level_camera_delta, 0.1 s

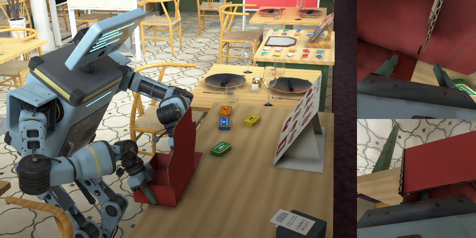R -118 891 1274, 44 89 -14, 30 0 95, 9. L 6 868 1484, 35 90 -27, 30 17 94, 93. Base. Camera 1692, -2 42 91, 100 4 0

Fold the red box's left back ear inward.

R500501500500499500491 L487464507499501507460 B500500500
